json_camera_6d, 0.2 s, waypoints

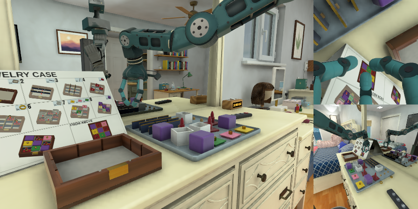R -97 -7 694, -11 99 -9, -35 -12 -93, 18, tips 0 -23 151, 13 7 150, -13 7 151. Base. Camera 238, -2 -99 -15
{"arm": {"position": [-0.097, -0.007, 0.694], "rotation": [0.932, 0.068, -0.355, -0.346, -0.125, -0.930], "gripper": 0.018, "thumb": [0.000, -0.023, 0.151], "index": [0.013, 0.007, 0.150], "middle": [-0.013, 0.007, 0.151]}, "base": [0.000, 0.000, 0.000]}

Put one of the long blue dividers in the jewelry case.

{"arm": {"position": [-0.067, -0.005, 0.745], "rotation": [0.995, 0.049, -0.082, -0.079, -0.062, -0.995], "gripper": 0.000, "thumb": [0.000, -0.011, 0.146], "index": [0.001, 0.000, 0.144], "middle": [-0.001, 0.000, 0.144]}, "base": [0.000, 0.000, 0.001]}
